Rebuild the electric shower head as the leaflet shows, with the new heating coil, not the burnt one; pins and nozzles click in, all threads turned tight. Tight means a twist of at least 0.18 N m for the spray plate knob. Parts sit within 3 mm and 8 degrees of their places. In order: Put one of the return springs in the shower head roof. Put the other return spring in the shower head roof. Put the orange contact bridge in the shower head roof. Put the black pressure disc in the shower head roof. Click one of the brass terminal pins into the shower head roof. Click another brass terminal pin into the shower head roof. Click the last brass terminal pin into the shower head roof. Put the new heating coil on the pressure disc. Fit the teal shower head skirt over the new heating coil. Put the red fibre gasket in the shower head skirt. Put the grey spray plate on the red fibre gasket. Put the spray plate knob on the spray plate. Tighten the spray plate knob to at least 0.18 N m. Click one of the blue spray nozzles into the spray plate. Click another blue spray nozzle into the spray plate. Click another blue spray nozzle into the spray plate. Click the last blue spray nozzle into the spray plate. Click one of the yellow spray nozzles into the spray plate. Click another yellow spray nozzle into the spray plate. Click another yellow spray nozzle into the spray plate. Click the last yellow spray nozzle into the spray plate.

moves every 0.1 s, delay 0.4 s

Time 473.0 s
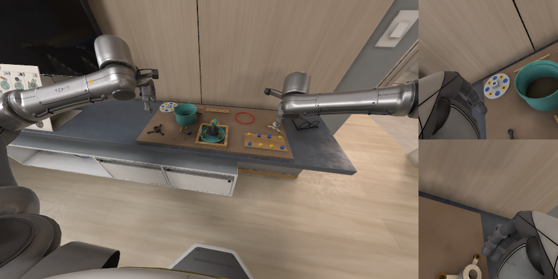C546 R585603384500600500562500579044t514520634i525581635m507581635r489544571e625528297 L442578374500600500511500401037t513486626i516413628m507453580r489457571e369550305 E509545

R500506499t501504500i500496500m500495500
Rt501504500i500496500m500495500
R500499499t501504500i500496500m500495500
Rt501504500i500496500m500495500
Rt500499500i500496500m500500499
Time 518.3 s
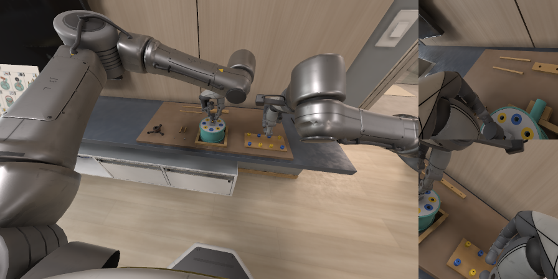C546 R548578338500600500514500599003t517537622i518565624m507547580r489543571e627557298 L503586370501600499579498439011t515469634i517432635m507452568r489453560e438518337 E509545

L499505499t499487496e504496499
L499504499t499487496e504496499
L499502499t499487496e503497499
Lt499487496
Lt499487496
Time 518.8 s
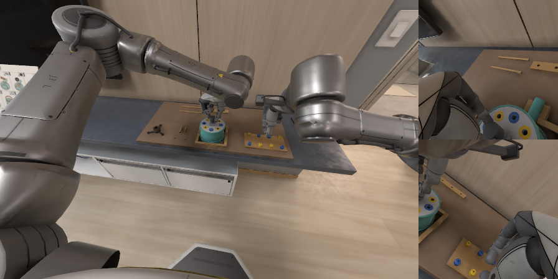C546 R548578338500600500514500599003t517537622i518565624m507547580r489543571e627557298 L503589370501600500579499438011t515469634i516432635m507452568r489453560e439516337 E509545

Lt499487496
L500500499500503500500t499487496
L500500499499522500500t499487496
L499500500498544499500t499487497
L499500500499556499500t499488497e450504494
L499500499500558499500t499487497
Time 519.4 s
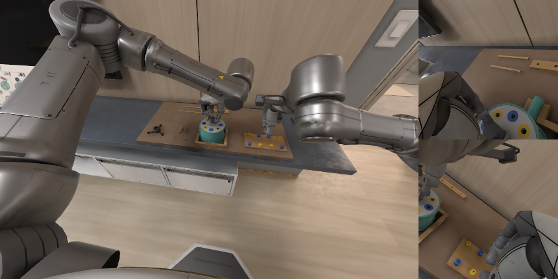C546 R548578339500600500514500599003t517537622i518565624m507547580r489543571e627557298 L503590370501600500579499438011t515469634i517433635m507452568r489453560e439514336 E509545

L500500499500559499500t499486496
L500500499500559499500t499487496e449511487
L499500499500559499500t499487496
L499500498500557499500t499487496
L499500498499552499500t498487497e480495489
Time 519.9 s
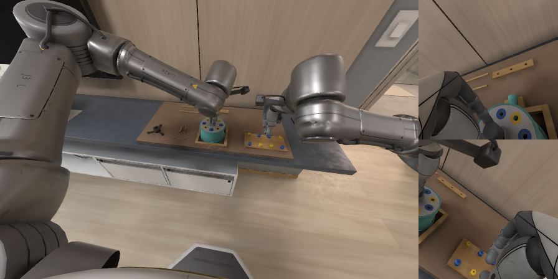C546 R548578339500600500514500599003t517537622i518565624m507547580r489543571e627557298 L504590370500600498520498402011t515469634i517433635m507452568r489453560e422516334 E509545

L499500499499547499500t498488497
L499500499500544499500t498488497
L499500500500542499500t498488497e503510505
L499500500500541500500t498488497
L499500499499545500500t498488497
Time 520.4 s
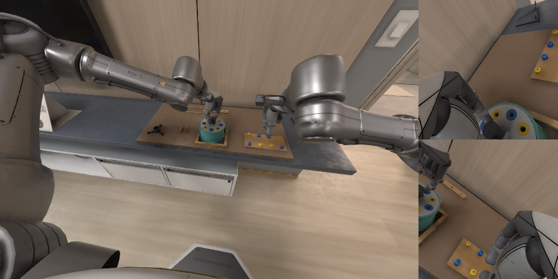C546 R548578339500600500514500599003t517537622i518565624m507547580r489543571e627557298 L504591370498600499428497430011t515468633i516432635m507451568r489453560e404517327 E509545

L499500499499552500500t498488497
L499500499499557500500t498488497
L499500498499559501500t498488497e546529522
L499500498499558501500t498489497
L499500498499559501500t498489497e558516516
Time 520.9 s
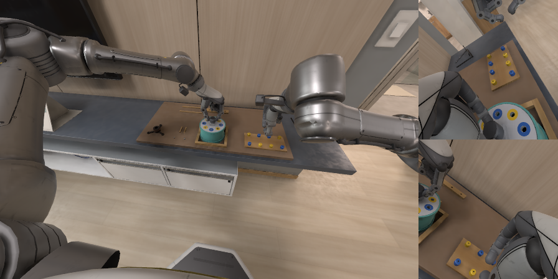C546 R548578339500600500514500599003t517537622i518565624m507547580r489543571e627558298 L504590370498600501400498499011t515468634i516432635m507451568r489453560e405522330 E509545

L499500499500559501500t498489497i503515496
L499500499500559502500t497489497e560504508
L499499499500546502500t497489497e547498504
L499499499500524502500t497489497i502514496
Lt497488496
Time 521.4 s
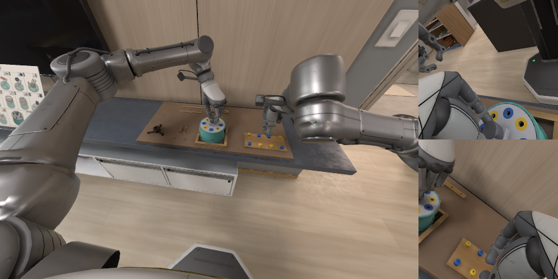C546 R548578338500600500514500599003t517537622i518565624m507547580r489543571e627557298 L504591370500600502446498584011t516468634i516432635m507451568r489453560e425536339 E509545

Lt497488496
Lt498488496
Lt499494498i501507498
Lt500500501i501500500
L499499499500488500500i500499500
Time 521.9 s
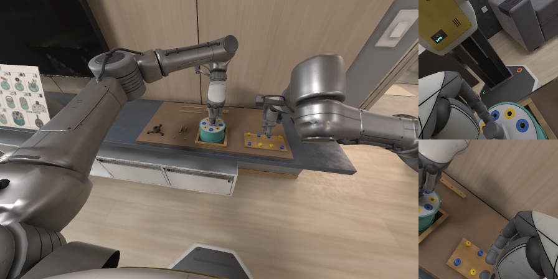C546 R548578338500600500514500599003t517537622i518565624m507547580r489543571e627557298 L504590370501600502506498600011t515469634i517432635m507451568r489453560e441536341 E509545

L499499499501466500500t500501500e476497499
L499499500501449499500i500499500
L498498500500442499500t500501499e450490492
L499498499500441499500t499504500i500497500
L500498499500441499500t500503500
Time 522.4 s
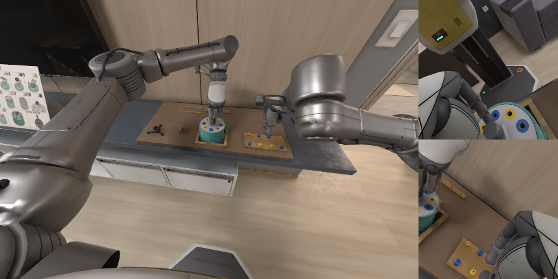C546 R548578338500600500514500599003t517537622i518565624m507547580r489543571e626557298 L504590370500600502500498600013t515470635i518431636m507451568r489453560e440536341 E509545

L500498499500440498500e453478481
L499498500501441498500i499498500m500501505r500502505
L499498499501446498500m500501506r500503507e476461479
L501498498501454498500m500500506r500503507e491457481
L501498499501460498500m500500507r500501505e503457484
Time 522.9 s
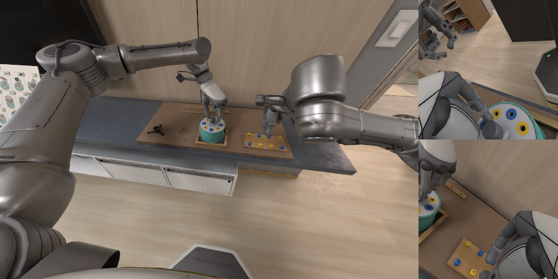C546 R548578338500600500514500599003t517537622i518565624m507547580r489543571e627557298 L504591370496600501412496548019t515473634i517426636m507451568r489453560e412527334 E509545

L500499498501463499500r500500504e503472489
L499499497500463499500m500501504e496497497
L500500497500462499500m500500502
L500500499501458499500
L500499499501451499500
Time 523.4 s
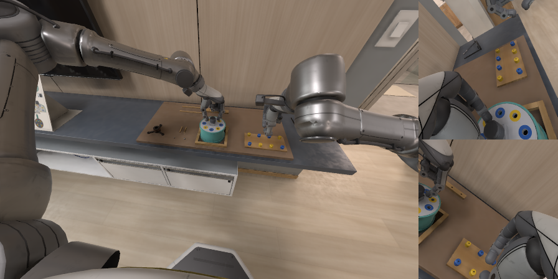C546 R548578339500600500514500599003t517537622i518565624m507547580r489543571e627557298 L503590371497600499406497465019t515473634i517425636m507453577r489456569e407507325 E509545

L501499499501445500500e529501513
L501498499501442500500
L501498499501441501500e553488512
L500499499500441501500
L499499499500441501500e559492508
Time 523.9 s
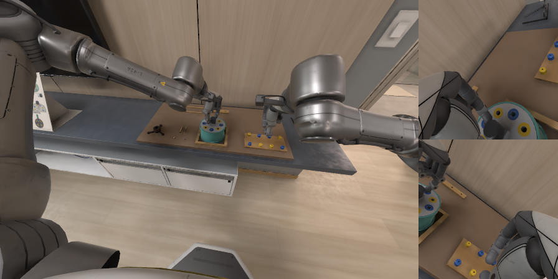C546 R548578339500600500514500599003t517537622i518565624m507547580r489543571e627558298 L503590370499600498448497415019t515474634i517425636m507453580r489456571e408511327 E509545

L499500498499441501500
L500499497499450501500
L500499497499471502500
hold
hold
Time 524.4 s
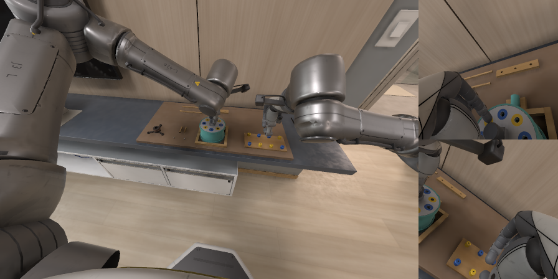C546 R548578339500600500514500599003t517537622i518565624m507547580r489543571e627557298 L503590370503600499546498411019t515474634i517425636m507453580r489456571e431508333 E509545

L499499498500500500500
hold
hold
hold
hold
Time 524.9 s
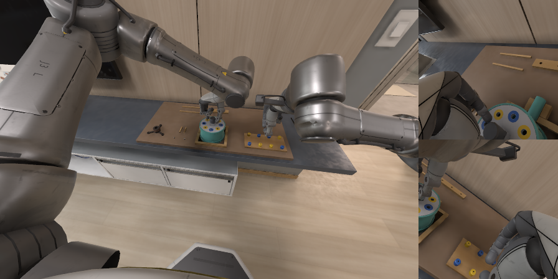C546 R548578338500600500514500599003t517537622i518565624m507547580r489543571e627557298 L503590370502600499581498442019t515474634i517425636m507453580r489456571e443508334 E509545

L498499500
hold
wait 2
Lt500498501i499504500
Lt501496501i500506500
Lt501495500i500506500
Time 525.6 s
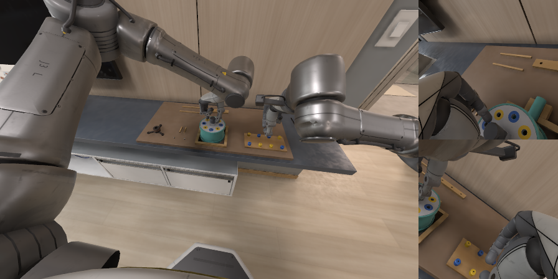C546 R548578338500600500514500599003t517537622i518565624m507547580r489543571e627557298 L503590370502600499581498442019t515474634i517425636m507453580r489456571e443508334 E509545

Lt501497500i501507500
Lt500499500i500506500
L499500499500503500500t500497499i500503499
L499500499500523500500t501491498i501507498m500500499r500500499e484499499
L499500499500544500500t501486496i502512496m500500496r500500497
L499499499500556500500t501485496i502513496e451504496
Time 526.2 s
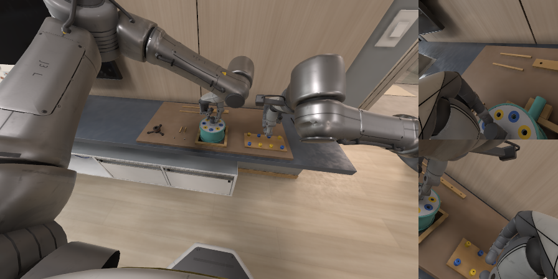C546 R548578339500600500514500599003t517537622i518565624m507547580r489543571e627557298 L503590370502600499581498442013t515471635i517431636m507453580r489456571e442508334 E509545

L499499499500559499500t501485496i502514495m500500497r500500497e445506493
L499499499500560499500t501486497i502514496m500500497r500500497
L499498499500559499500t501486497m500500497r500500497
L499499499500559499500t501486496m500500497r500499497e452511488
L499499499500558499500t501486496m500500497r500499497
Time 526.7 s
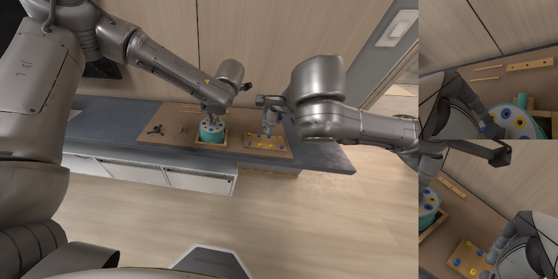C546 R548578338499600500514500599003t517537622i518565624m507547580r489543571e627557298 L503590370500600498543498410011t515470634i517433636m507453577r489456568e431508333 E509545

L498499499500551499500t501486496m500500497r500499497e479496489
L498499499499543499500t501487496m500500497r500499497e495486491
L498499499499539499500t501488497m500500497
L499499500500536499500t500488497m500499497r500499498e508491500
L499499501500535499500t500488497r500499499
